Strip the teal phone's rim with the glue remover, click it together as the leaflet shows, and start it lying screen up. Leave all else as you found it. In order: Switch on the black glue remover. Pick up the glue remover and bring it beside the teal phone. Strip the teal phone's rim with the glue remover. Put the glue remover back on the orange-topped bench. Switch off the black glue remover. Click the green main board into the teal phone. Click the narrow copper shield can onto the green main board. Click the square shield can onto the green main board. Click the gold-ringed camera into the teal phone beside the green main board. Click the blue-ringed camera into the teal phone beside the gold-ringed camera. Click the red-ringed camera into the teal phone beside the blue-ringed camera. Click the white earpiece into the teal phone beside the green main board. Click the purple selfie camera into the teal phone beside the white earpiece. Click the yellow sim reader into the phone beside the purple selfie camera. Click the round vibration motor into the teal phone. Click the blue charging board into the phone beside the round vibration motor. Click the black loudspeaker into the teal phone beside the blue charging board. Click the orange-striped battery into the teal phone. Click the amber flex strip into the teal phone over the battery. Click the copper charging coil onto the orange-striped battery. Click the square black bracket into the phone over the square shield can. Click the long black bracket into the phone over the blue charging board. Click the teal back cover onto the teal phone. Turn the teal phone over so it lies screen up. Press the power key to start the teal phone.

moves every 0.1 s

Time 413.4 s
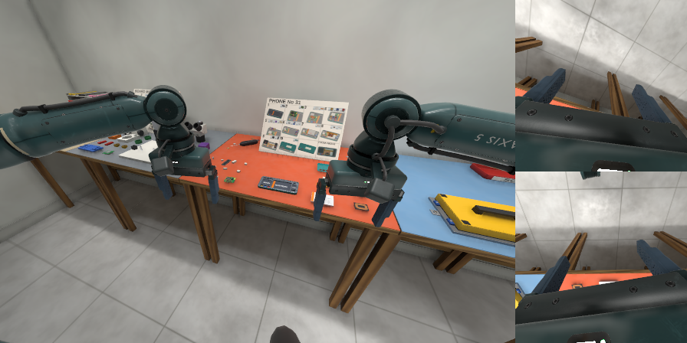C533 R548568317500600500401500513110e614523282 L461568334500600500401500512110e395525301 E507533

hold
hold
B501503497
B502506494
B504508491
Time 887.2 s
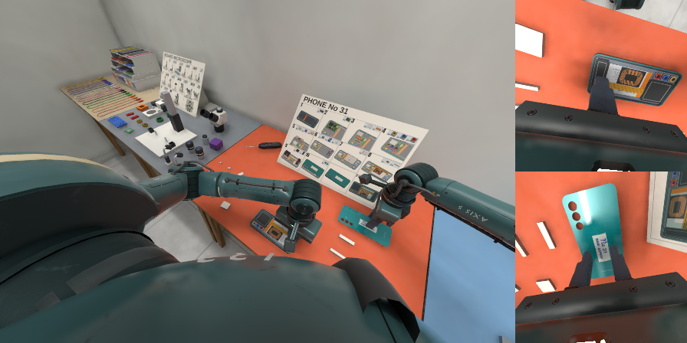C547 R591631321500600500559500581034e614557252 L523630310499600500420499560000e452585327 E528547

R504514496500502500540 L485486517500509500500
R502507498500501500540 L478488524500514500500e475481513
R501502499500501500540 L474490529500518500500
L472492531500520500500
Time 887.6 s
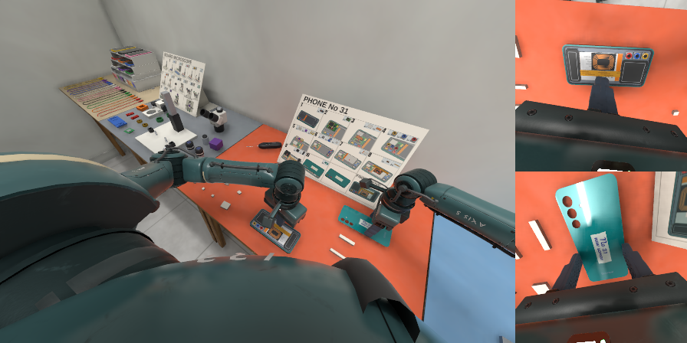C547 R592633320500600500560500580070e615559251 L514625320499600501435499576000e443578331 E528547

L471494531500520500500
L471494531500519500500
L472494532500519500500
L472494532500519500500
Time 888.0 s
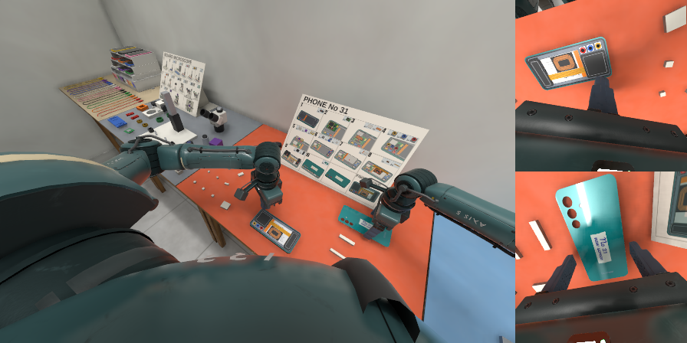C547 R592633320500600500561500580088e615559251 L502623333499600500459499591000e429571333 E528547

L472494531500519500500
L471494532500519500500
L471494532500519500500
L471494532500520500500
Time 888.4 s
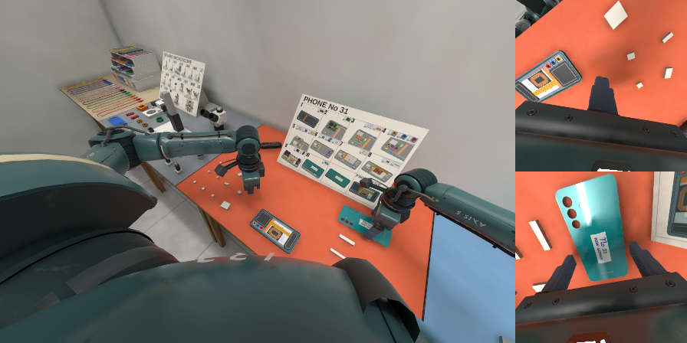C547 R592633320500600500561500580088e615559251 L490620346500600500485500599000e418564332 E528547

L472494531500520500500
L472494531501519500500
L472494531501519500500
L473494529500520500500
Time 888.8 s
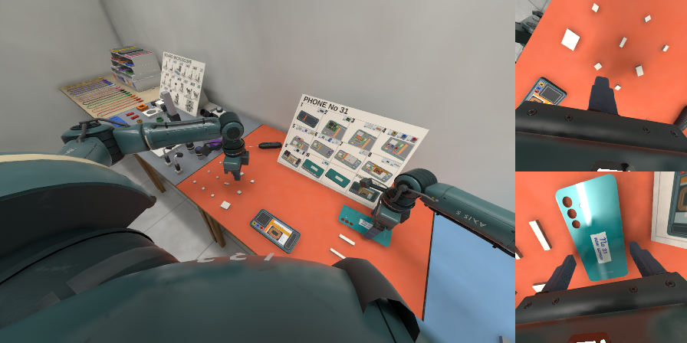C547 R592633320500600500560500580088e615559251 L478617359500600501513499599000e410558329 E528547

L475495527500520500500
L479496523500519500500
L482497519500519500500
L487497514500516500500
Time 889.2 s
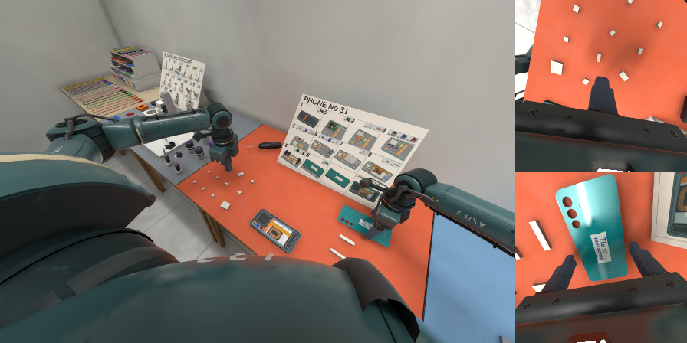C547 R592633320500600500560500580088e615559251 L469616368500600500540500592000e407555328 E528547

L490498511500513500500
L495499506
hold
hold
R500502500
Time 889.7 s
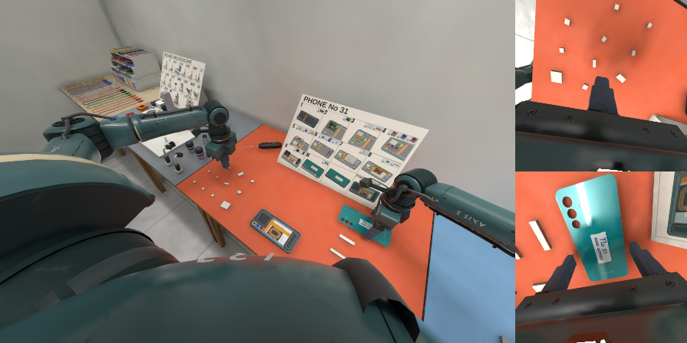C547 R592633320500600500560500580088e615559251 L468615370500600500547500588000e406555328 E528547

R500505500
R500506500501499500500
R500506500
R500505500
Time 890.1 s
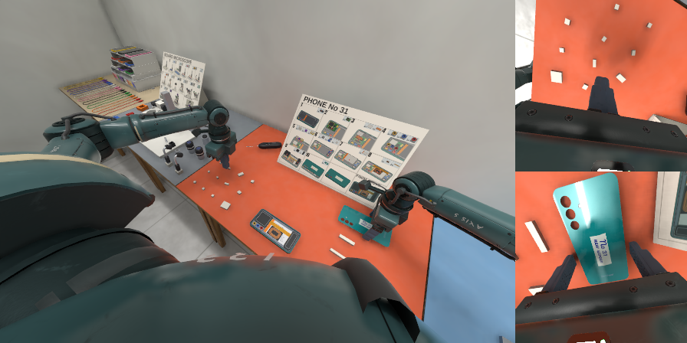C547 R592635320500600501560499580088e614559251 L468615370500600500547500588000e406555328 E528547

R500504500 L500500500500501500500
hold
hold
hold
R500500500500500500497
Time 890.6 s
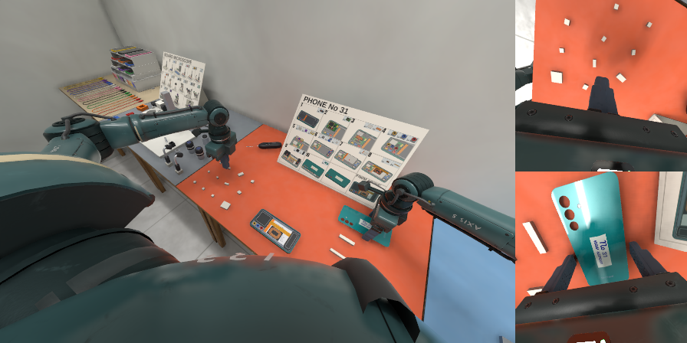C547 R592636320500600501560499580088e614560251 L468615370500600500548500588000e406555328 E528547

hold
R500500500500500500497
hold
R500500500500500500497
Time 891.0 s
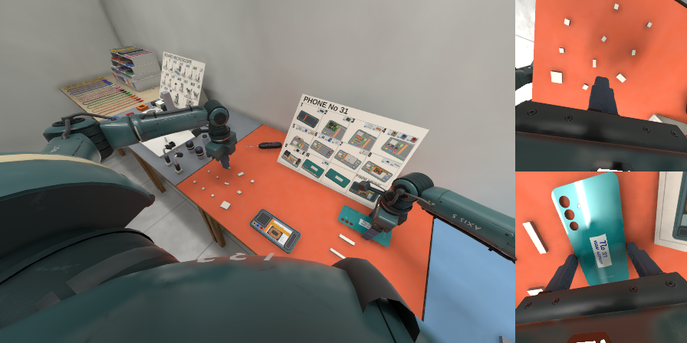C547 R592636320500600501560499580082e614560251 L468615370500600500548500588000e406555328 E528547

hold
R500500500500500500497
hold
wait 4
R497492500
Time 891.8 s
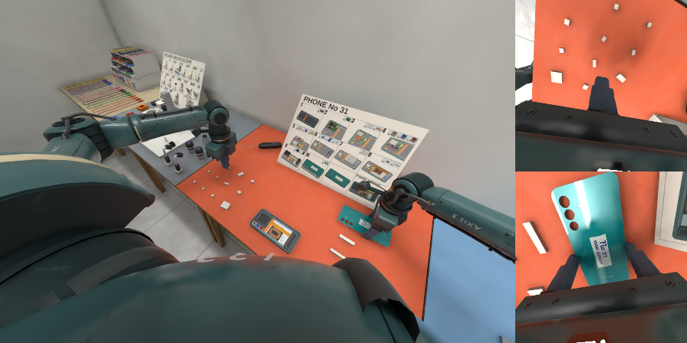C547 R592636320500600501560499580078e614560251 L468615370500600500548500588000e406555328 E528547

R493484501
R481480503
R467483505
R455489506
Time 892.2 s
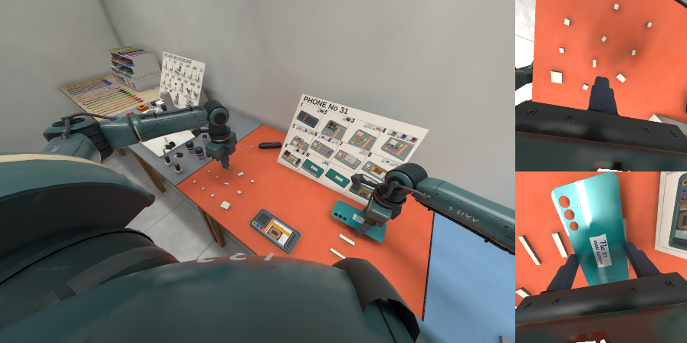C547 R582629322500600501560499580078e613558253 L468615370500600500548500588000e406555328 E528547

R451495506
R449498506
R448500506
R448500506
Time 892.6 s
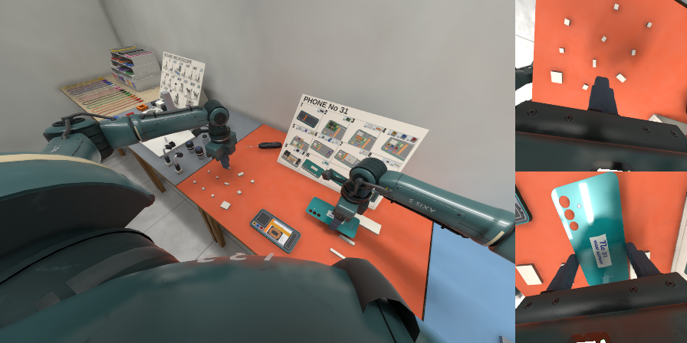C547 R560628324500600501560499580078e605559263 L468615370500600500548500588000e406555328 E528547

R448500506
R448500507
R449500507
R450500507
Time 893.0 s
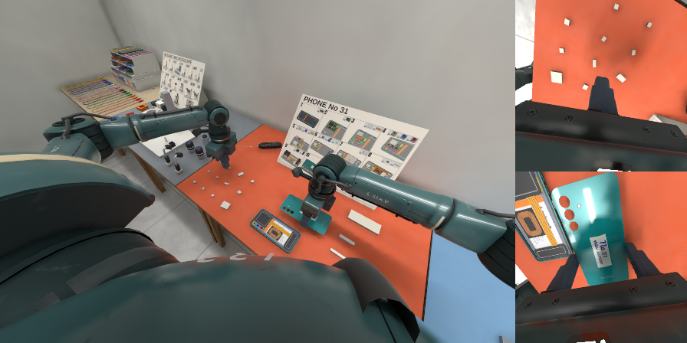C547 R539628327500600501560500580078e593562273 L468615370500600500548500588000e406555328 E528547

R451500506500500500500
R456502505
R464505504
R476509503
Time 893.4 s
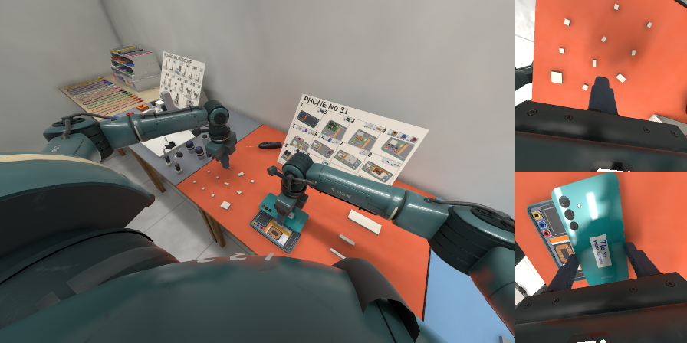C547 R522629329500600500560500580078e579563280 L468615370500600500548500588000e406555328 E528547

R486510502
R494507501500500500500
hold
hold
hold
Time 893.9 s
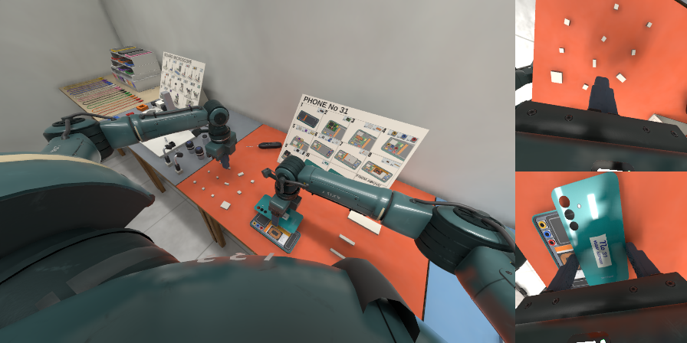C547 R519632329500600500560500580078e575565280 L468615370500600500548500588000e406555328 E528547

R495498491
R490498482500501500500
R486501476501502500500
R485505475501502501500
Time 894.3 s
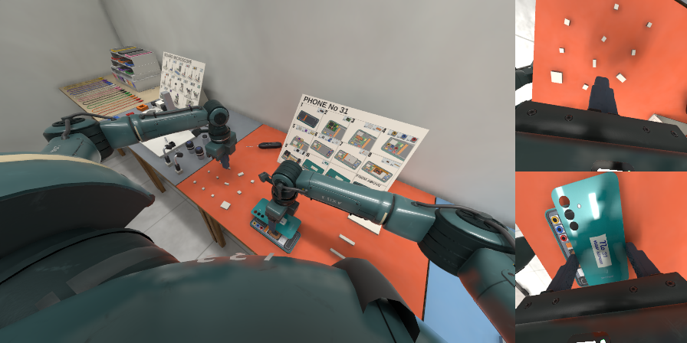C547 R516632323500600501561499579078e576565280 L468615370500600500548500588000e406555328 E528547

R488509481500501501500
R494510491
R499507498
R500503500
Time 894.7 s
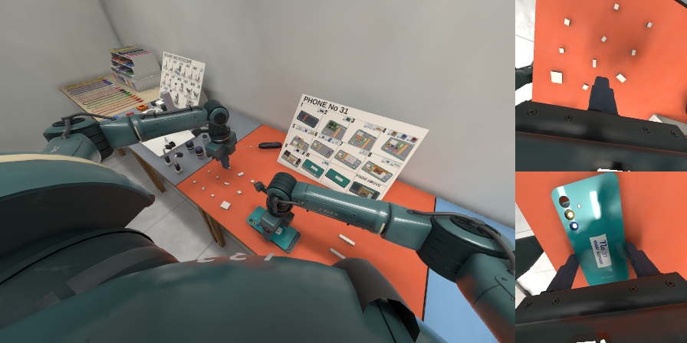C547 R513635318500600501562500579078e576568279 L468615370500600500548500588000e406555328 E528547

hold
hold
R501499499
R503499498
R505499497
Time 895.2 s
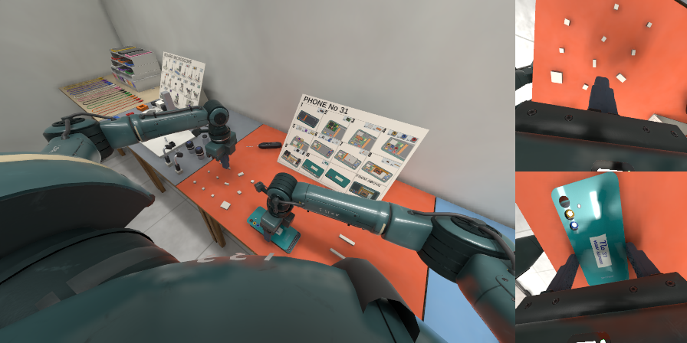C547 R513635318499600501562500579078e577568278 L468615370500600500548500588000e406555328 E528547

R505499496
R505500496
R504501497
R503501498
